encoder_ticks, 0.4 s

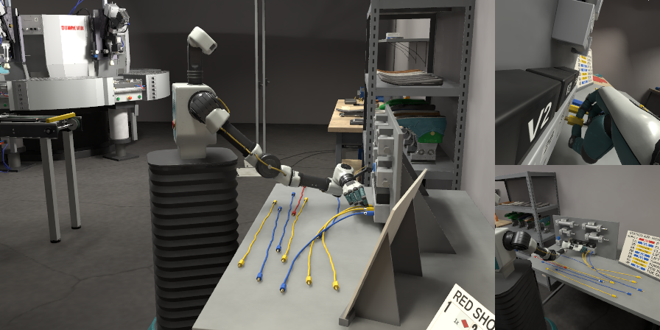R joints 41 10 37 -67 -83 126, 557 -509 56, 20 -63 -75, -39 -75 52, 2, tips 17 34 106, 19 57 108, 7 45 64, -10 42 57, -22 41 52. Torso joints 373. Base. Camera -256 -2205 651, 20 95 -22, 98 -21 -1
2517,2162,2464,1287,1105,3485,2,17,34,106,19,57,108,7,45,64,-10,42,57,-22,41,52,373,0,0,2048

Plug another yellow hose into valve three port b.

2564,2163,2381,1276,1125,3518,0,22,56,92,23,38,96,7,45,63,-10,43,56,-21,42,51,373,0,0,2048
